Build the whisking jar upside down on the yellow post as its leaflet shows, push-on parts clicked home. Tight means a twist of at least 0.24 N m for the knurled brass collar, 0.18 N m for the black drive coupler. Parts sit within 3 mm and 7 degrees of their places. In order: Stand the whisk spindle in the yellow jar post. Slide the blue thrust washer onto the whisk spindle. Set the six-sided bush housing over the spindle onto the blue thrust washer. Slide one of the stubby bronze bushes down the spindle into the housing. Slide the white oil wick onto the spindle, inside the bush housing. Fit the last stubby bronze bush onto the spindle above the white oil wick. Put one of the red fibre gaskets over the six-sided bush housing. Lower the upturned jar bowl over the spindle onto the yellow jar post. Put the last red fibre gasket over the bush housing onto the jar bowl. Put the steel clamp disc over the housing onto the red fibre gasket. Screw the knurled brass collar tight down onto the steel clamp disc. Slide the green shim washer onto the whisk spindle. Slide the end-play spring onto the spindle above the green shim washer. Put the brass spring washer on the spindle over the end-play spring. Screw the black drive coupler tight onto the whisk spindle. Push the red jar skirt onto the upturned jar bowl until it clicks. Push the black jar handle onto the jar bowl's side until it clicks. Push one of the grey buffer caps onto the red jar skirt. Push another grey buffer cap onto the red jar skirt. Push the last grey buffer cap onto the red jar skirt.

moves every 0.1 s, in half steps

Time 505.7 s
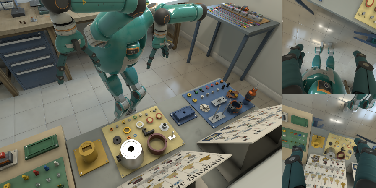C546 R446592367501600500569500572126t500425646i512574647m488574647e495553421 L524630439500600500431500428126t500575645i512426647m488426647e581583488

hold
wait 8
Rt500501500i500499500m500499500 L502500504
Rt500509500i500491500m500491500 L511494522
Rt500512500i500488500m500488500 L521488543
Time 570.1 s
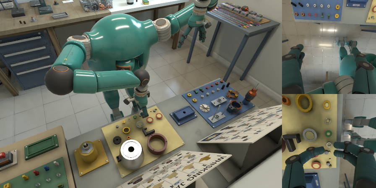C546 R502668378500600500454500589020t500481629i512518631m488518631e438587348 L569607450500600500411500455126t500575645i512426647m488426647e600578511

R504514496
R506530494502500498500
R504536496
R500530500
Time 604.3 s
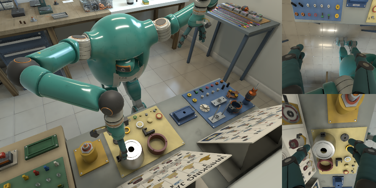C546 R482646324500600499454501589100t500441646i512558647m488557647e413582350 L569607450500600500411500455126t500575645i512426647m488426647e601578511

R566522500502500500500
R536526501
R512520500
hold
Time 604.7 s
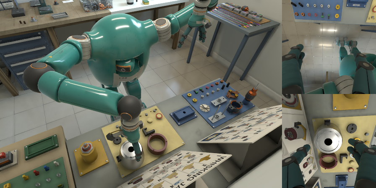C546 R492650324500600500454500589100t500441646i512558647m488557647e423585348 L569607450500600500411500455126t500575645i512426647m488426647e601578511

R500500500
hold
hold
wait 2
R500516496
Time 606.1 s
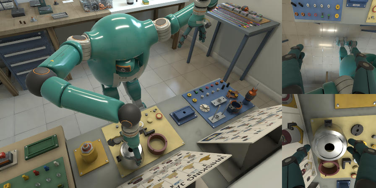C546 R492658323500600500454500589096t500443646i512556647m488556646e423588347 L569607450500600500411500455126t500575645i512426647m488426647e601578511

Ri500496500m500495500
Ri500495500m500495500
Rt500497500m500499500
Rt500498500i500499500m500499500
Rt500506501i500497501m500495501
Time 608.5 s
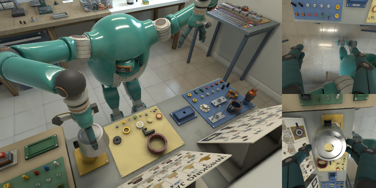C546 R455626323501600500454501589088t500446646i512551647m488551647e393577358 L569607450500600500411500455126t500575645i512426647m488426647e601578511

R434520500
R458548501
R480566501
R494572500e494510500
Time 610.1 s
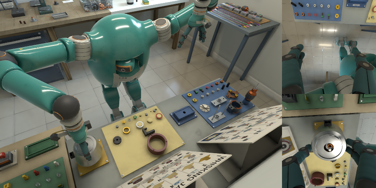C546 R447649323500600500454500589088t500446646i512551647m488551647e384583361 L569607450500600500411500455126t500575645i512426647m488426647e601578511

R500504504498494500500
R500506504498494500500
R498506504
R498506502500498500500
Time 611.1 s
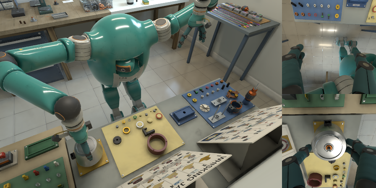C546 R447651324500600499451500587088t500446646i512551647m488551647e384584361 L569607450500600500411500455126t500575645i512426647m488426647e601578511

hold
R500508500
R500518500
R500520502
R500514502
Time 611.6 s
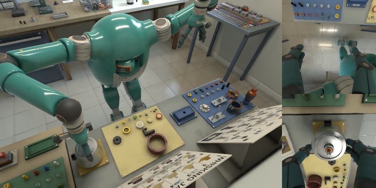C546 R447654324500600499451501587088t500446646i512551647m488551647e384584361 L569607450500600500411500455126t500575645i512426647m488426647e601578511

hold
hold
R500506500
hold
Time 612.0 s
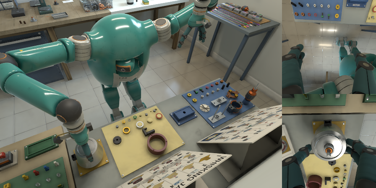C546 R447655324500600499451501587088t500446645i512551647m488551647e384584361 L569607450500600500411500455126t500575645i512426647m488426647e601578511

hold
hold
R500510502
R500514502
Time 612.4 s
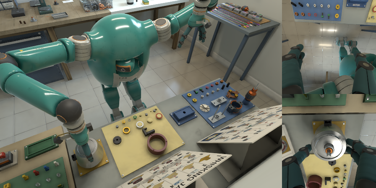C546 R447655324500600499451501587088t500446645i512551647m488551647e384585361 L569607450500600500411500455126t500575645i512426647m488426647e601578511

R498518502
R498522500
hold
hold
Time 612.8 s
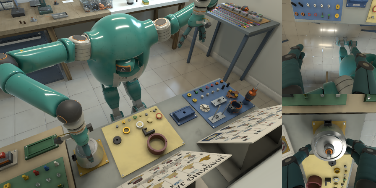C546 R447656324500600499451501587088t500446645i512551647m488551646e384585361 L569607450500600500411500455126t500575645i512426647m488426647e601578511

hold
R498506502
R498498502
R500498500
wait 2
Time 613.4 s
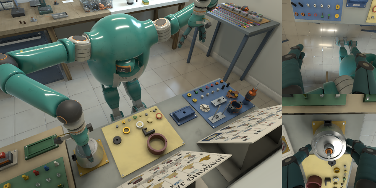C546 R447655324500600499451500587088t500446645i512551647m488551647e384585361 L569607450500600500411500455126t500575645i512426647m488426647e601578511

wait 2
R500500500t500514500i500490500m500489500
Rt500505500i500497500m500496500
Rt500499500i500501500m500501500
Rt500498500i500502500m500502500
Rt500497500i500503500m500503500
Rt500496500i500504500m500504500
Rt500496500i500505500m500505500
Rt500498500
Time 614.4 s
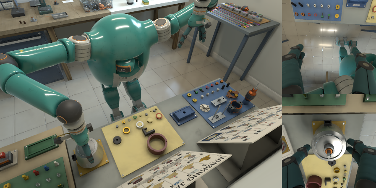C546 R447655324500600499451500587098t500441645i512556647m488556647e384585361 L569607450500600500411500455126t500575645i512426647m488426647e601578511

hold
hold
R500496500
R500478500
R502460502t500507500i500496500m500496500
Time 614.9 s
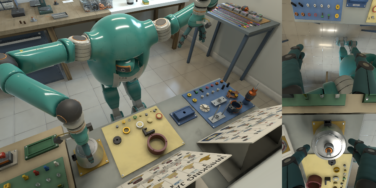C546 R447655324500600499451500587100t500440645i512558647m488558647e384584361 L569607450500600500411500455126t500575645i512426647m488426647e601578511

R518458514t500515500i500488500m500488500
R541468529500498500500m500488500
R563488542t500508500i500488498m500488497e536486483
R577506552t500503500i500488491m500488490
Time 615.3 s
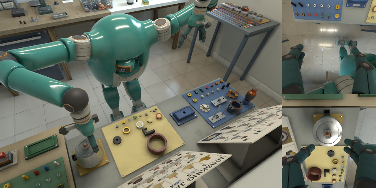C546 R455647330500600499450501587075t500454645i512546646m488546646e388582359 L569607450500600500411500455126t500575645i512426647m488426647e601578511

R582516558t500502499i500488487m500487485
R582520558500498500500t500505495i500489487m500488488
R582520558t500507491i500490492m500491493
R582520556t500510487i500497496m500497498e573496476
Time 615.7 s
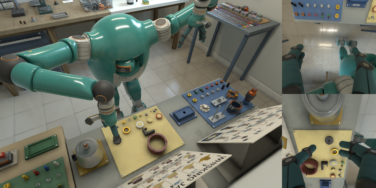C546 R471650340499600499449500586057t500458643i512532633m488531632e401582353 L569607450500600500411500455126t500575645i512426647m488426647e601578511

R582520556502498498500t500511489i500498499m500497499
R582520556t500509492i500498499
R582522556t500503501m500498499
R582520558500498500500t500498505i500494498m500495498
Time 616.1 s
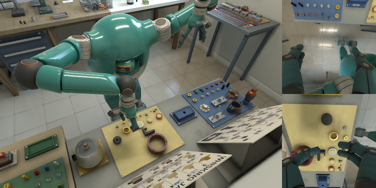C546 R491655353500600500448500586040t500471630i512528631m488527631e419582349 L569607450500600500411500455126t500575645i512426647m488426647e601578511

R582520558t500497502i500499500m500499500e594506495
R582520556t500501497e592504502
R582520556500498498500e594508507
R582520556e592512514
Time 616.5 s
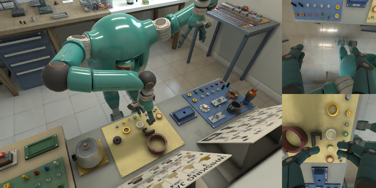C546 R509659365500600500447500585039t500470631i512526631m488526631e439584349 L569607450500600500411500455126t500575645i512426647m488426647e601578511

R582518556t500502499i500499500e591514518
R575520552i500501500e585514522
R553526539t500502500i500501500
R529528521500498498500i500501500
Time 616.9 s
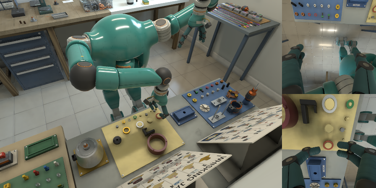C546 R524664376500600500447500585038t500472630i512527631m488526631e456587353 L569607450500600500411500455126t500575645i512426647m488426647e601578511

R510520508
Ri500499500
R500500500500500500500
R500500500
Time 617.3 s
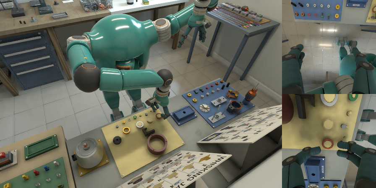C546 R525667377500600500446500584037t500472630i512527631m488526631e458589353 L569607450500600500411500455126t500575645i512426647m488426647e601578511

hold
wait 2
R504514496
R508530494
R506534496
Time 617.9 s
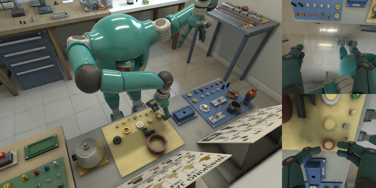C546 R526669376500600500446500584037t500472630i512526631m488526631e459591353 L569607450500600500411500455126t500575645i512426647m488426647e601578511

R502530500
R500518500
hold
R500500500
Rt500504500i500496500m500496500
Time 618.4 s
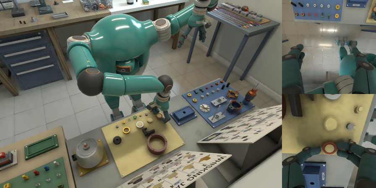C546 R527674376500600500446500584037t500472630i512526631m488526631e460593353 L569607450500600500411500455126t500575645i512426647m488426647e601578511

Rt500505500i500495500m500495500
Ri500495500m500495500
Rt500503500i500495500m500495500
Rt500498500i500495500m500495500
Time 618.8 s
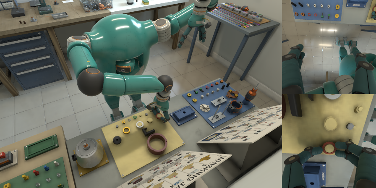C546 R527674376500600500446500584028t500476630i512522631m488521631e460593353 L569607450500600500411500455126t500575645i512426647m488426647e601578511

Rt500499499i500499500m500499500
Rt500502498i500499499m500499499
hold
Rt500503499i500497499m500497499
